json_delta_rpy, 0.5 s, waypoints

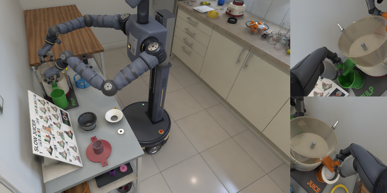R 655 -253 945, 0 3 -100, 96 27 0, 8, tips 14 32 124, 24 56 125, 6 54 125, -10 43 56, -22 41 51. L 651 -33 936, 12 0 -99, -96 26 -11, 8, tips 15 -34 124, 23 -57 125, 6 -57 124, -11 -43 56, -22 -42 51. Base. Camera 560 1032 1718, -34 -63 -69, -90 44 4

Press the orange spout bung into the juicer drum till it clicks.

{"right": {"position": {"x": 1.2, "y": -0.5, "z": 1.3}, "rotation": {"roll": -3.3, "pitch": -3.8, "yaw": 0.0}, "grip": 0.00, "thumb": {"thumb_x": 1.0, "thumb_y": 10.4, "thumb_z": -3.0}, "index": {"index_x": -1.5, "index_y": -6.9, "index_z": -2.3}, "middle": {"middle_x": -0.1, "middle_y": -4.2, "middle_z": -2.1}, "ring": {"ring_x": 0.1, "ring_y": -0.4, "ring_z": 0.2}, "little": {"little_x": 0.5, "little_y": -0.2, "little_z": 0.2}}, "left": {"position": {"x": 0.3, "y": -0.2, "z": -1.3}, "grip": 0.00, "thumb": {"thumb_x": 1.0, "thumb_y": -14.6, "thumb_z": -4.6}, "index": {"index_x": -1.7, "index_y": 8.7, "index_z": -3.2}, "middle": {"middle_x": 0.2, "middle_y": 7.5, "middle_z": -3.5}, "ring": {"ring_x": -0.2, "ring_y": -0.2, "ring_z": -0.3}, "little": {"little_x": 0.6, "little_y": 0.7, "little_z": 0.2}}}
